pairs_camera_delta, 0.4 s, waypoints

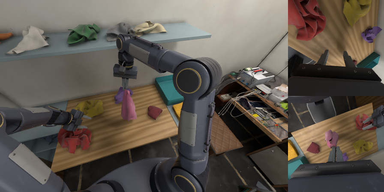R -104 -46 573, -15 77 62, -99 -9 -12, 2. L -366 169 673, 29 37 88, 30 -91 28, 49. Base. Camera 1571, 0 -68 -73

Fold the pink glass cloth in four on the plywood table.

R: position x=-3 y=+1 z=+3 rotation rx=+2.2 ry=-11.9 rz=-13.2 grip=-1 | L: position x=+12 y=-7 z=+0 rotation rx=+1.1 ry=+1.0 rz=-10.7 | base forward=+0 left=+0 turn_left=+0.0
